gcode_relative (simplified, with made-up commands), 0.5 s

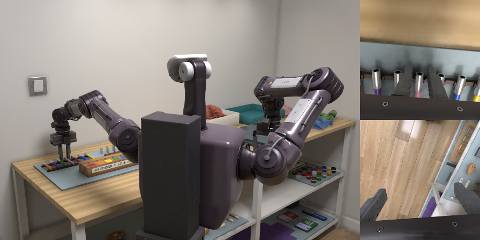R 489 -149 141, 0 0 -100, 0 100 0, 110. L 338 781 26, 0 0 -100, 90 -45 0, 23. Base. Camera -923 -394 621, 88 40 -24, 41 -91 0

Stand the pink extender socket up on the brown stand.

T2 G91 G1 X0.2 Y0.2 Z9.6 A0.0 B0.0 C0.0 S0.1
